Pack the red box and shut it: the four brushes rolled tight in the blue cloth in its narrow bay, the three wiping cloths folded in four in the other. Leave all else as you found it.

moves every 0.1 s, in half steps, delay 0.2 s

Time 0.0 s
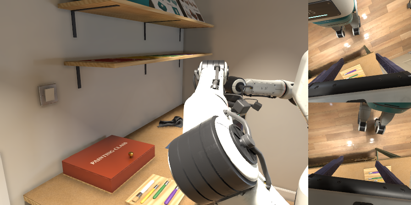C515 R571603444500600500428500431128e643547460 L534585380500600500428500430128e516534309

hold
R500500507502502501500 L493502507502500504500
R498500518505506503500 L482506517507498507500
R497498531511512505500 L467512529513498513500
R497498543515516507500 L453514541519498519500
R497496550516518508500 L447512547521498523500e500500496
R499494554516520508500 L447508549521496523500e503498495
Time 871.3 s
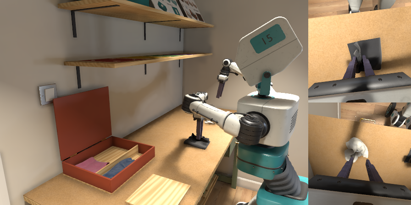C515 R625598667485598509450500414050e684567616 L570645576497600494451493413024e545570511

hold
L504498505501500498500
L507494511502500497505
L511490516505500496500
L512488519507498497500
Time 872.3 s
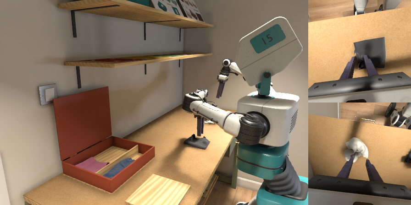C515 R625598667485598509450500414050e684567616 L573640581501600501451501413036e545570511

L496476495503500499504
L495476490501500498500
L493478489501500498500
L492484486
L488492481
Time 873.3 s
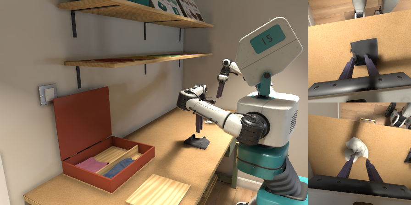C515 R625598667485598509450500414050e684567616 L569631575503600504451505413040e538564504

L488498478497500501500
L489498476e487490483
L487498475
L486498477
L486498477
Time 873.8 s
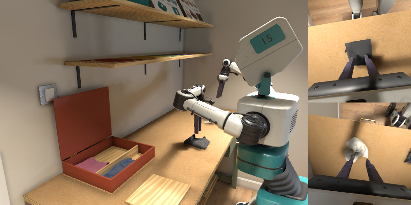C515 R625598667485598509450500414050e684567616 L566631569502600504451504413040e533563499

L490498482
L491500487
hold
L499500497
hold
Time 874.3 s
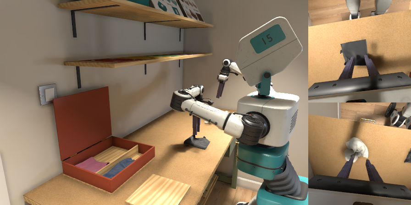C515 R625598667485598509450500414050e684567616 L563630564502600504451504413040e529563494

hold
L498504496
L495510492
L493518489
L491522485500502500500
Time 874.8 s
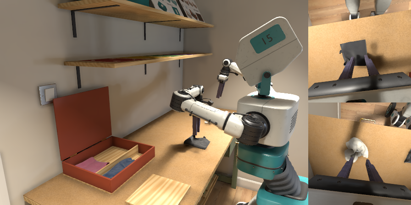C515 R625598667485598509450500414050e684567616 L563631563502600503451504413040e529563493

L490524482
L493522481502502501503
L494516487
L495512490
hold
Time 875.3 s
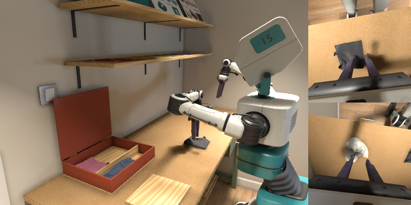C515 R625598667485598509450500414050e684567616 L561637559502600504450504413040e526565490

hold
L500500500
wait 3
L500508500501500498500
L500514500
L498522499
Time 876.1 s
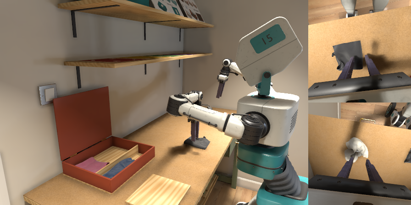C515 R625598667485598509450500414050e684567616 L560638558502600504450505413043e525566488

L498528499501502498500
L500532500e496508495
L500530500503500499500e496508495
L500524500503500499500
L500518500
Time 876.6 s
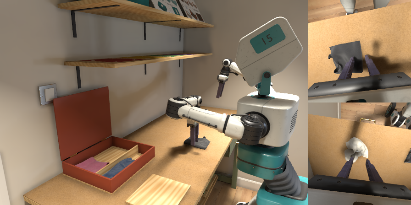C515 R625598667485598509450500414050e684567616 L560646558503600505449506414043e524570488

hold
L501502498
hold
hold
hold
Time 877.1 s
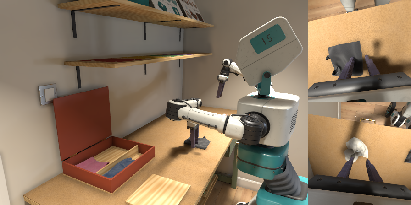C515 R625598667485598509450500414050e684567616 L560648558504600506449507414043e523571487

L500502500
L500506500
L500508500
L500506500
L499506502
L500506500
L500504500
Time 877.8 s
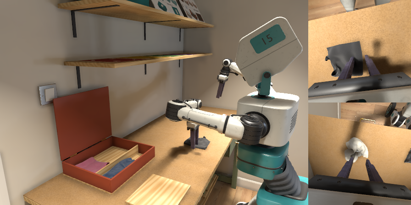C515 R625598667485598509450500414050e684567616 L560649558504600506449507414043e523572487

L500502500
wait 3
L502504501500500500496
L502504504501500498500
hold
L503504507
L503504507503500499496
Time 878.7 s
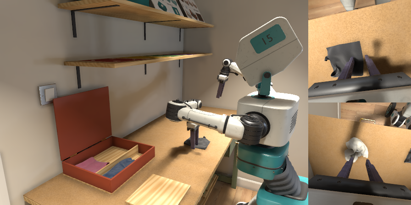C515 R625598667485598509450500414050e684567616 L560650558504600506450507414039e523572488

L505504508504500498500
L505504508504500498496
L505504508504500498500
L505504508504500498496
L505504510505500496500
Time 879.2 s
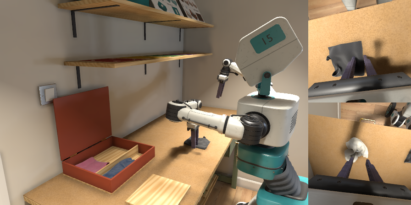C515 R625598667485598509450500414050e684567616 L561650559505600508450509414032e523573488

L505504508506500494496
L506504509508502495500
L505504508507502497496
L505504510505500496500
L505502508504500498496
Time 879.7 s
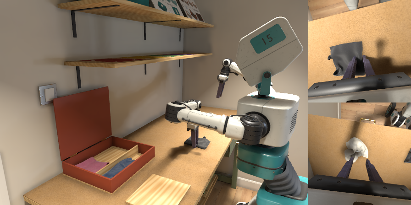C515 R625598667485598509450500414050e684567616 L561650560507599512450514415021e522573486

L505504508504500498500
L504504505501500498496
L502504504501500498500
L502504504501500498496
hold
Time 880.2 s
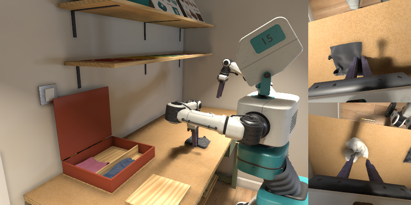C515 R625598667485598509450500414050e684567616 L562650561508599513450515415015e522574486

L500504500500500500496
L500506500
L500508500500500500497
L500506500
hold
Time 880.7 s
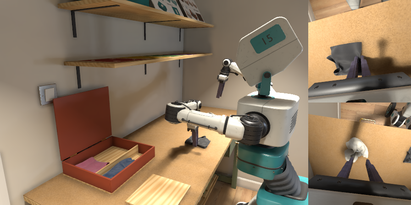C515 R625598667485598509450500414050e684567616 L562650562508599514450516415010e522574486

hold
L500506500498500499497
hold
hold
L503508499
hold
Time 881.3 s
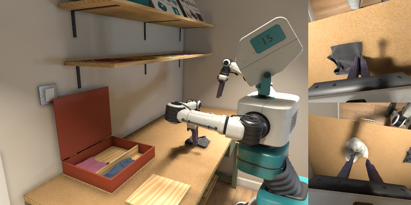C515 R625598667485598509450500414050e684567616 L562649562508599514450516415008e522574486

hold
L502496501
L502490501497500501500
L503482502496500502497
L504472505495500504500
L504466509496500502500
L506468513496500502500
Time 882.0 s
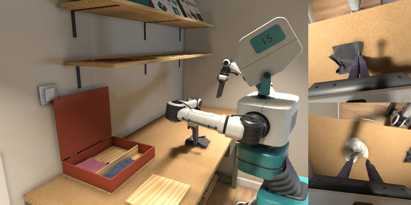C515 R625598667485598509450500414050e684567616 L562646562507599512450514415004e523573487

L508470514496500502500
L508468514496500502500
L508468514496500502500
L508468514496500502505
L504468512496502502500
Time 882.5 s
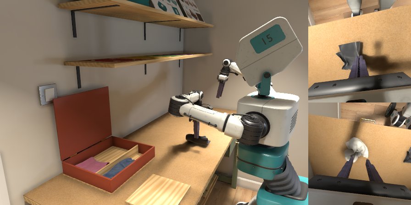C515 R625598667485598509450500414050e684567616 L564637565505600508450510414002e527568492

L502468511496504502500
L500466507496506502500
L500466504499510502500
L496466502499512502500e510478504
L495464504499512502500
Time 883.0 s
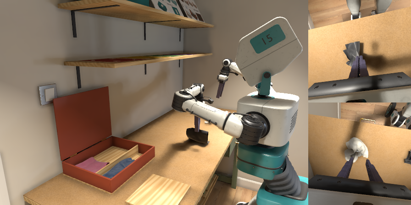C515 R625598667485598509450500414050e684567616 L565628568503600505446506416002e531564497

L496464502497512501500
L494466501497512501500
L489470498498512503500
L487474494498514503500
L482478487498514503500
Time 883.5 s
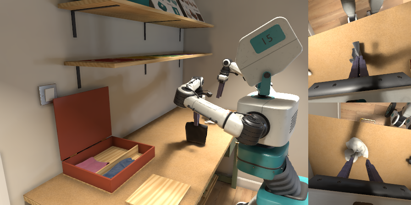C515 R625598667485598509450500414050e684567616 L564618569503600503437504422002e534559498

L475484479496514502500
L472488477495514504500
L474488477495514504500
L474486477497514505500
L473486476497514505500
